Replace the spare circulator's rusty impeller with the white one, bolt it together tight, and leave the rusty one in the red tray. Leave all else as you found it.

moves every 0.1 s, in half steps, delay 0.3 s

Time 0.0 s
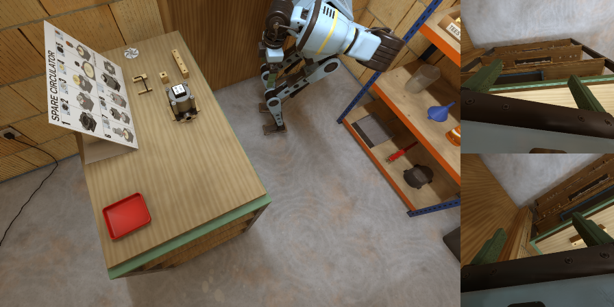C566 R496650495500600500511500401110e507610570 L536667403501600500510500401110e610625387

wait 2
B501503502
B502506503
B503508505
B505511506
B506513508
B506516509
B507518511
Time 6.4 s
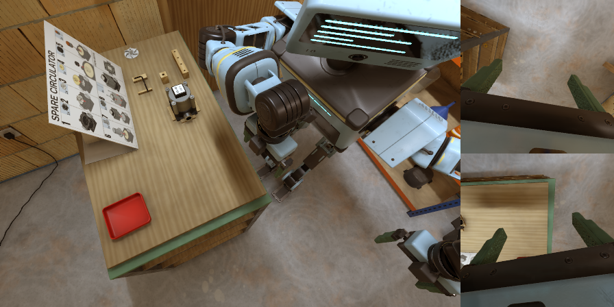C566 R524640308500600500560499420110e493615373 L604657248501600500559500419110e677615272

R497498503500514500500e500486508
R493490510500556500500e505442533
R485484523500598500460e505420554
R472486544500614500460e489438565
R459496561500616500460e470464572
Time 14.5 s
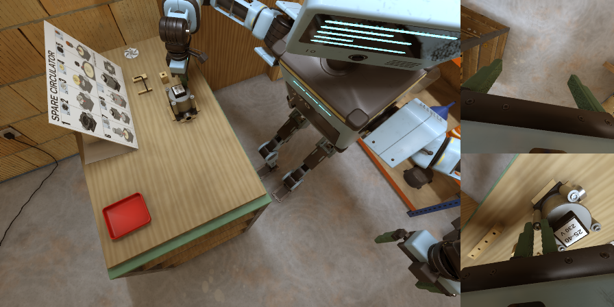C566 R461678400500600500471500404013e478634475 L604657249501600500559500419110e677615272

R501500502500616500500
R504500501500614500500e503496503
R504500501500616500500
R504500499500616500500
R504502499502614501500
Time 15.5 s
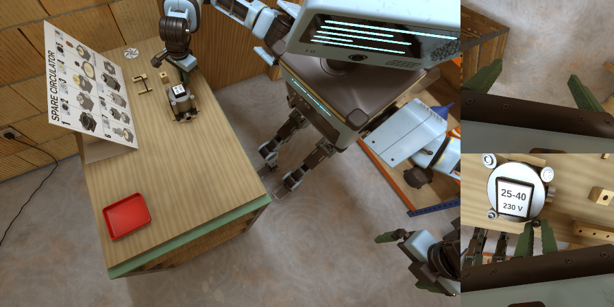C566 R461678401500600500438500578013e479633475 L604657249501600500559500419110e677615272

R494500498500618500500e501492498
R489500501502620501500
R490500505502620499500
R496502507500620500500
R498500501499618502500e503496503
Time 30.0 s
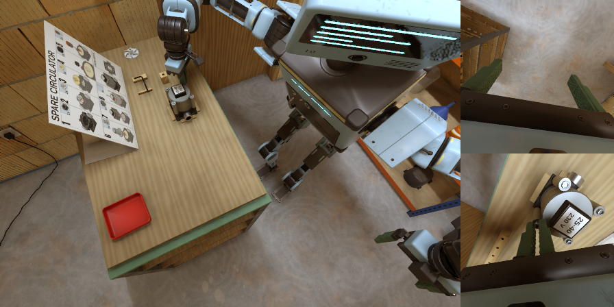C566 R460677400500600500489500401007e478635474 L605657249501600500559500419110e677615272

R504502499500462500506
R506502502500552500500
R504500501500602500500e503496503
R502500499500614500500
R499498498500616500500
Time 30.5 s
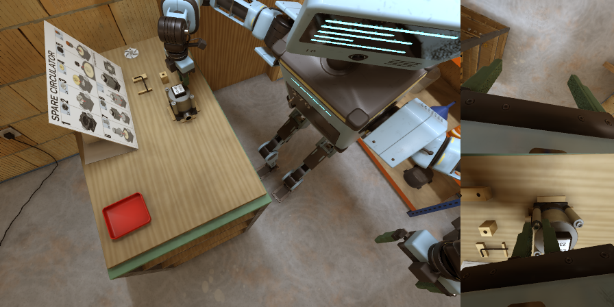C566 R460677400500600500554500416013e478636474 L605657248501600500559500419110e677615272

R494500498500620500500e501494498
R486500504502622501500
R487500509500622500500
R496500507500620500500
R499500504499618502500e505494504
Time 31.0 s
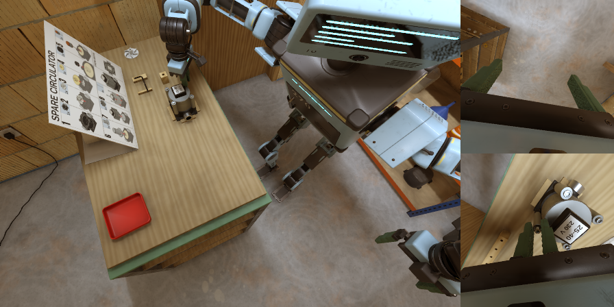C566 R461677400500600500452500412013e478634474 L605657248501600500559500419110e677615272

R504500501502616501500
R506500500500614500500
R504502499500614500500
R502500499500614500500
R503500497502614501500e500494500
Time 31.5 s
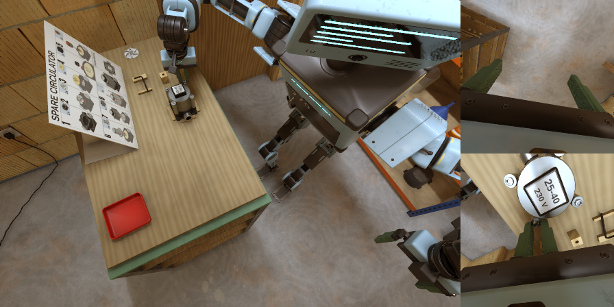C566 R460677401500600500400500503013e479634476 L605657249501600500559500419110e677615272

R503500497502616501500
R503500497500616500500
R501500496500614500500
R499500496500616500500e499490496
R494500498500618500500
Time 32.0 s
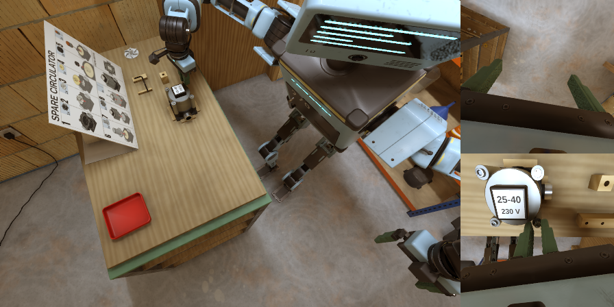C566 R461677400500600500454500589013e479634475 L605657248501600500559500419110e677615272

R491498502500620500500
R483500507502622501500
R489502507501620498500e503496503
R498500501502618501500e502492501
R504500495502608501500
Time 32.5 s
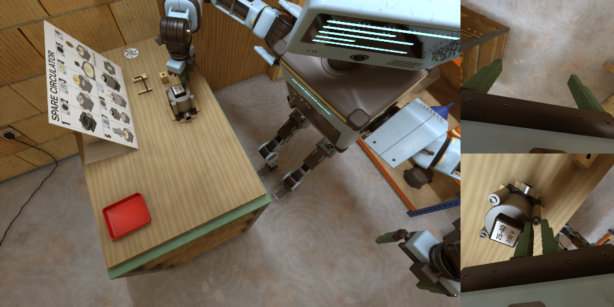C566 R460677400500600500558500582013e479633475 L605657248501600500559500419110e677615272

R504500495500568500500
hold
R500500500500504500500
hold
hold
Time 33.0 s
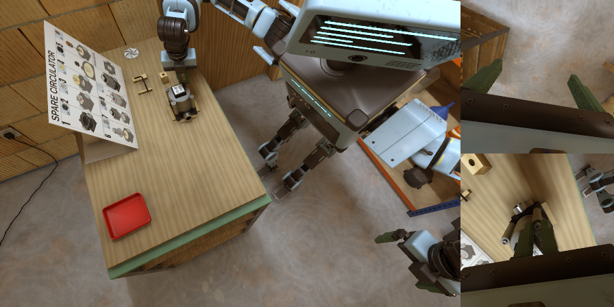C566 R460677400500600500599500511013e479632475 L605657248501600500559500419110e677615272

R500500500500450500486
R500500500500402500500
R500502500500384500500e500498500
R498502499498384499500
R498500499498382499500
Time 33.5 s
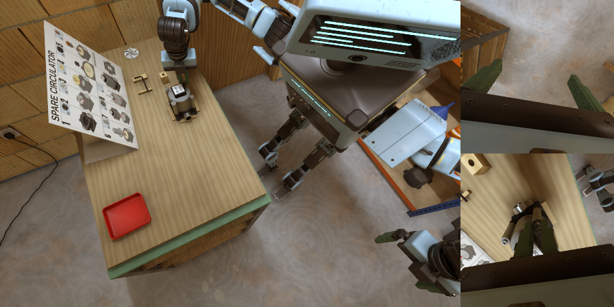C566 R460677400500600500594500534009e479633474 L605657249501600500559500419110e677615272

R498500499498382501500
R498500499499382502500e501500502
R496500499499384502500
R497500497498384499500
R497500497498382499500
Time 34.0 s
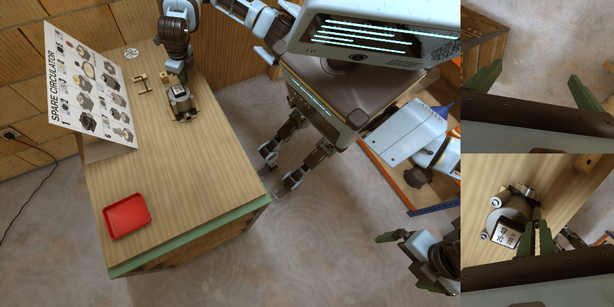C566 R460677400500600500514500599008e479633475 L605657249501600500559500419110e677615272

R497500497498382501500e500502500
R497500495498382501500
R497500495498382501500
R499500496498382499500e501500502
R499500496498382499500
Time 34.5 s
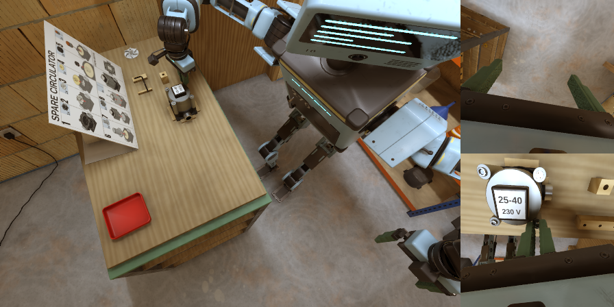C566 R460677401500600501419500558008e478634475 L605657249501600500559500419110e677615272

R499500496498382499500
R499500496498384499500e500500500
R502500494498382499500
R501500496499382498500
R501500496499382498500
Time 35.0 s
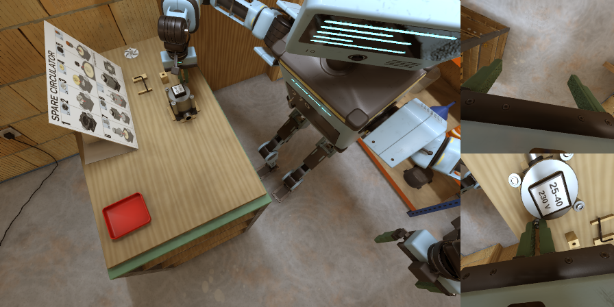C566 R460677401500600501411500454008e478634475 L604657249501600500559500419110e677615272

R501500496498382499500e501498498
R503500497498382499500
R502498499498382499500
R502496499501382498500
R502496499501384498500e499498498
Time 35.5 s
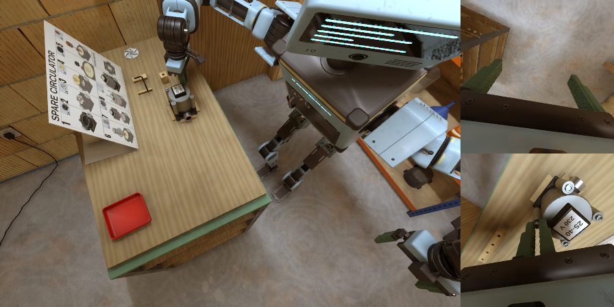C566 R460677400500600500499500400008e478635474 L604657249501600500559500419110e677615272

R501496498500392500500
R500496500498430499500
R500498500500474500500
hold
hold
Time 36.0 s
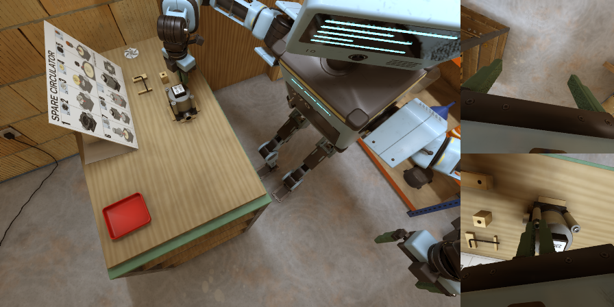C566 R460676400500600500585500448008e478635474 L605657248501600500559500419110e677615272

R500504500500500500510
R500506500500500500505
hold
hold
hold
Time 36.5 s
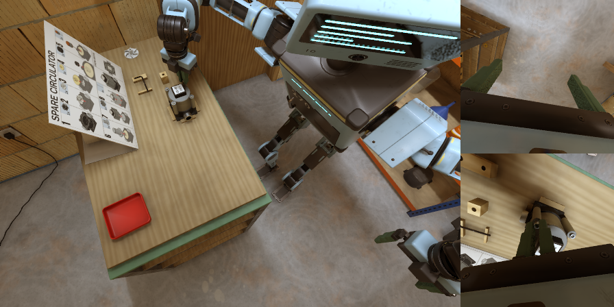C566 R460677400500600500588500452018e478635474 L605657249501600500559500419110e677615272

hold
hold
hold
R500484500500548500500
R500468500500596500500e501488498
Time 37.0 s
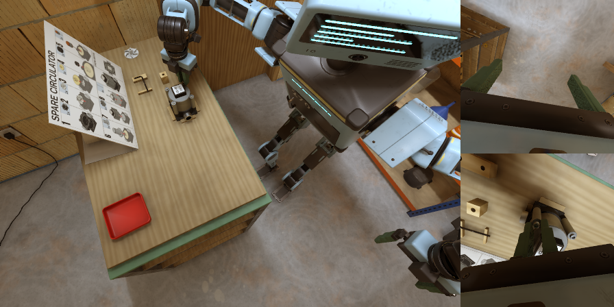C566 R460677400500600500588500452013e478635474 L604657249501600500559500419110e677615272

R501472498500616500500e501482496
R497484495500618500503
R495490490500618500500
R494490486500616500500
R495492482502616501500e493484483
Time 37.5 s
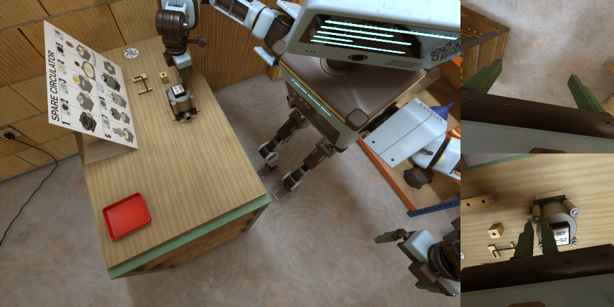C566 R460672399500600500528500404014e478633473 L605657249501600500559500419110e677615272

R494494479502618501500e491484481
R492494477500618500500e492482479
R491496474500618500500
R490496472499618502500
R490498472499616502500
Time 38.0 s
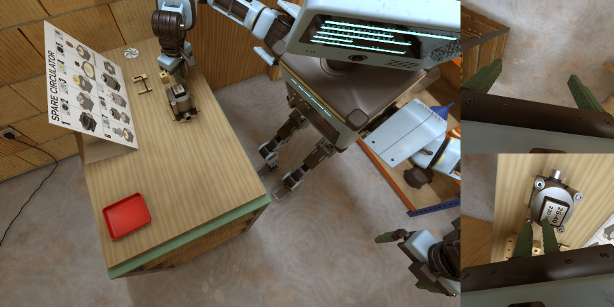C566 R458670394500600500428500431016e476629468 L605657248501600500559500419110e677615272

R488498471500616500500e492482472
R490498472500618500500e494478473
R490498472500618500500e494480473
R491498474500618500500e493486475
R490502476500618500500e494488477
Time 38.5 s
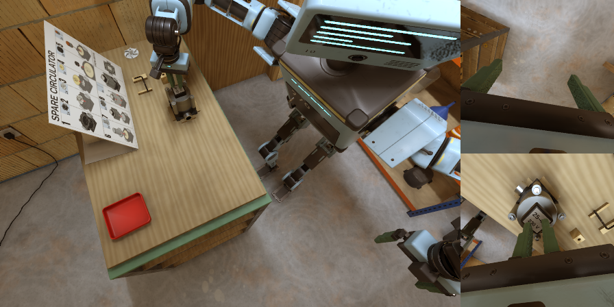C566 R455669387500600500405500532016e473625461 L604657249501600500559500419110e677615272

R492504477502616501500e496488480
R494502479502616501500e498482479
R493502481500618500500
R493504483499618502500
R494506486500618500500
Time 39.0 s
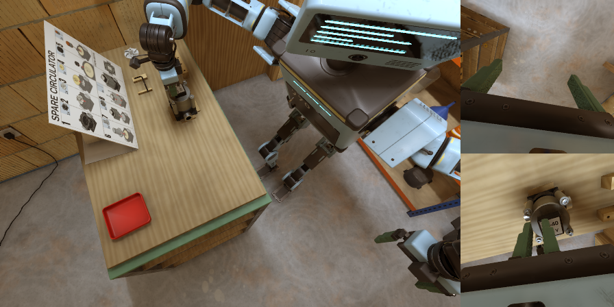C566 R453669380501600501484499599016e472621455 L604657249501600500559500419110e677615272

R497508489500616500500e500488487
R498510491502616501500e503484490
R499510496502618501500e504486495
R500508500500610500500
R500504500500568500500
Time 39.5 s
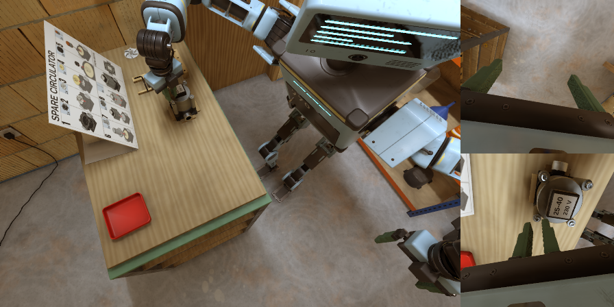C566 R452672376500600500586500550016e472618452 L604657249501600500559500419110e677615272

R500502500500524500500
R500500500500504500500
hold
R500502500
R500512500
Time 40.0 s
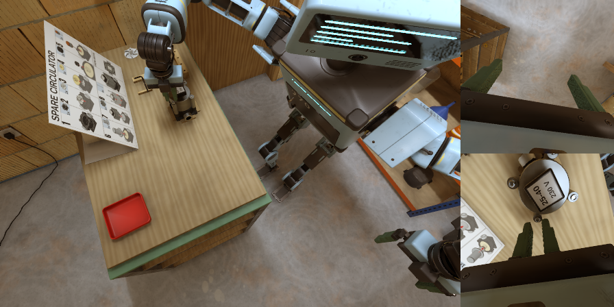C566 R452672376500600500599500510016e472617451 L604657248501600500559500419110e677615272

R500522500
R501526502
R502522501
R500514500
R500506500500492500483
R500502500500454500500
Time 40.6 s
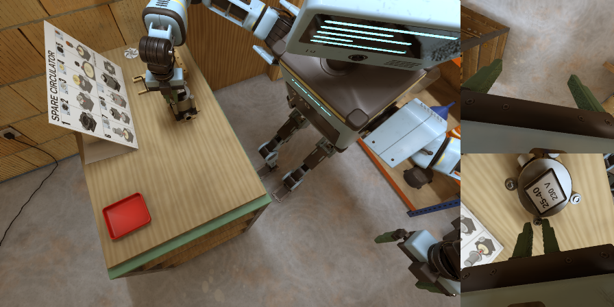C566 R452677377500600500599500511016e472619452 L604657249501600500559500419110e677615272

R500500500498410499500e499504502
R498500501498390499500
R498500501500386500500
R498500501499386502500
R498500499500386500500e498508501
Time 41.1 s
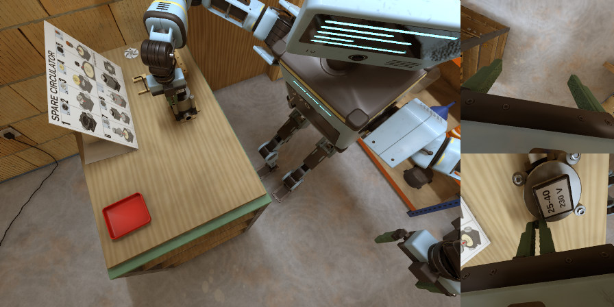C566 R452678377501600500585500553008e471620452 L605657249501600500559500419110e677615272

R498500499500384500500
R498500499500392500500
R498500499498432499500
hold
hold
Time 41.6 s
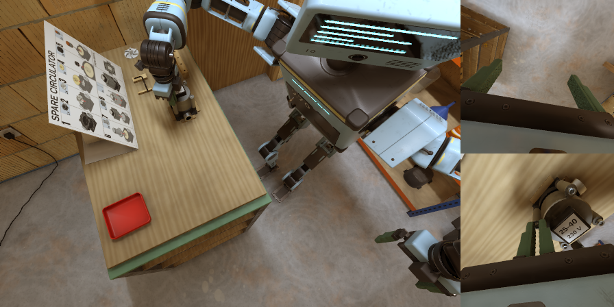C566 R452678377500600501496499600007e470623452 L605657249501600500559500419110e677615272

hold
R500500500499456502500e501498502
R500500500499410502500
R500500500500392500500
R500500500500390500500e499504502
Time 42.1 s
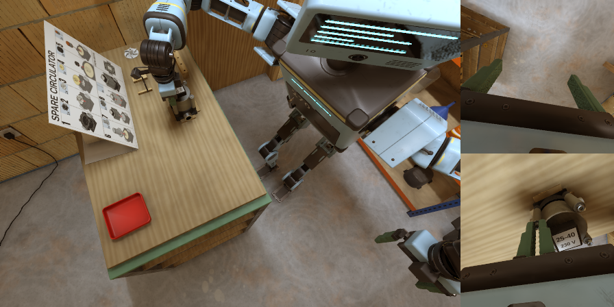C566 R452678377501600500472500596007e470624452 L605657249501600500559500419110e677615272

R500500500500390500500
R500500500500390500500
R500500500498390499500e499504502
R500500500498390499500
R500500500500390500500
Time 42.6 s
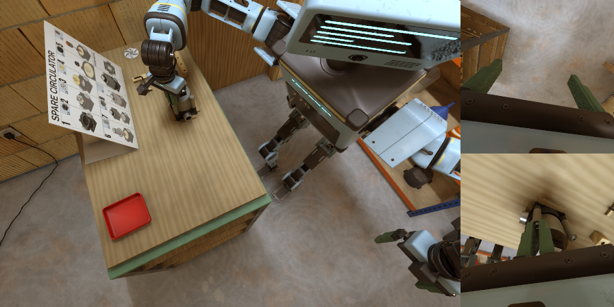C566 R452678377500600501404500528007e469626452 L605657249501600500559500419110e677615272

R500500500500390500500
R500500500500390500500e498508499
R500500500500390500500
R500500500500390500500e500502500
R500500500500390500500
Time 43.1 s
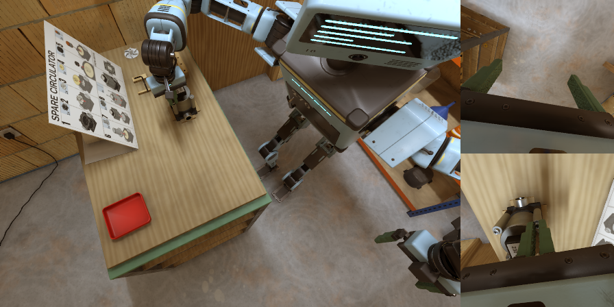C566 R452678377500600500426500433007e469628452 L604657249501600500559500419110e677615272

R500500500500390500500
R500500500500390500500e499502498
R500500500500390500500
R500500500500390500500
R500500500500390500500
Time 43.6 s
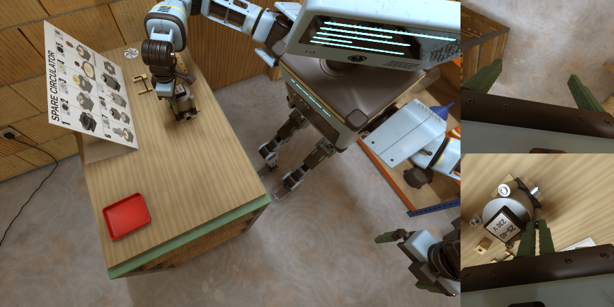C566 R452678377500600500519500402007e469629452 L604657249501600500559500419110e677615272

R498500499500406500510e500500500
R497500497500486500506
R495500496500570500500
R494502498501612498500
R496500501500620500500e502492501
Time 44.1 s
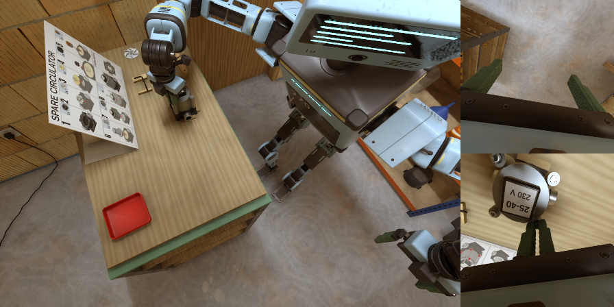C566 R452678377500600500588500453015e469630452 L605657249501600500559500419110e677615272

R499500504500618500500
R501498504500616500500
R505500504500616500500e503490503
R508500500500616500500
R507500496500616500500
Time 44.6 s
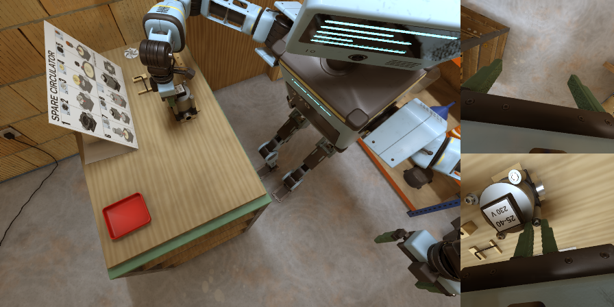C566 R451678377500600500507500400013e469629452 L604657249501600500559500419110e677615272

R504502493500614500500
R502500492500616500500e500488492
R499500496500620500500e502486494
R496498499500620500500
R496500501500620500500
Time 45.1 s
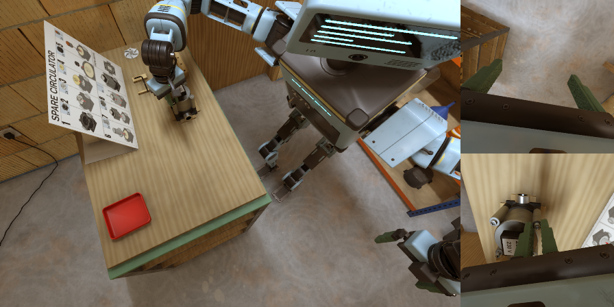C566 R453678376500600500416500446013e469627452 L604657249501600500559500419110e677615272

R496500501500620500500e502490499
R496500501500620500500
R497498503500622500500
R496500505502622501500e502490499
R499500504502620499500
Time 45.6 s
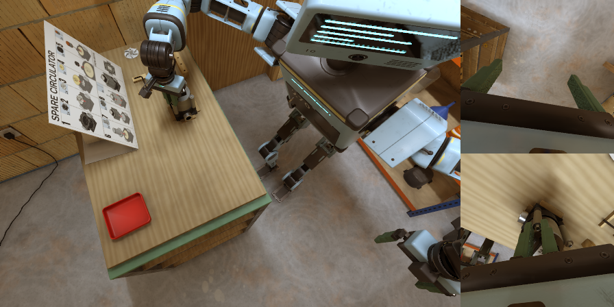C566 R452678376500600500415500552013e470625452 L604657249501600500559500419110e677615272

R501500502500620500500
R505500504500618500500e506488508
R508500502500616500500
R507500496500616500500
R504502493502616501500e502486492
